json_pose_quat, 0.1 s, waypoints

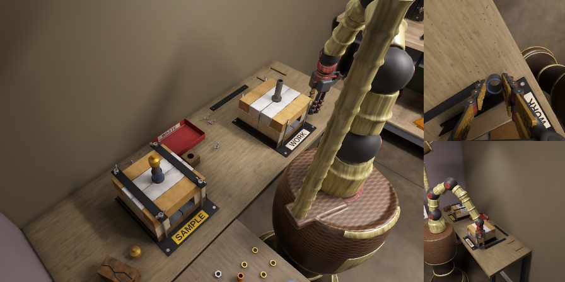R 455 -237 63, 0 1 -100, -99 12 0, 34. Base. Camera -327 612 981, 62 -26 -74, -39 -92 0
{"arm": {"position": [0.455, -0.237, 0.063], "rotation": [0.003, -0.662, 0.749, 0.002], "gripper": 0.034}, "base": [0.000, 0.000, 0.000]}

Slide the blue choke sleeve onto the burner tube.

{"arm": {"position": [0.456, -0.230, 0.164], "rotation": [0.001, -0.663, 0.749, 0.003], "gripper": 0.023}, "base": [0.000, 0.001, 0.000]}
